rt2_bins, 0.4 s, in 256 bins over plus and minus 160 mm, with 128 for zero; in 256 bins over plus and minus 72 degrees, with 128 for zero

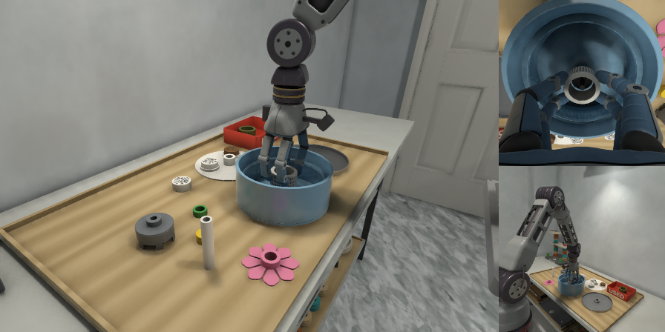R 759 140 77, -1 0 -100, 0 100 0, 38, tips 19 -27 146, 18 28 146, -18 27 146, -18 -27 146. Base. Camera 509 640 362, 50 -75 -44, -83 -56 1

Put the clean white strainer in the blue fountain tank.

0 128 128 123 128 128 128 207 128 128 128 128 128 128 128 128 128 128 128 128 128 128 128
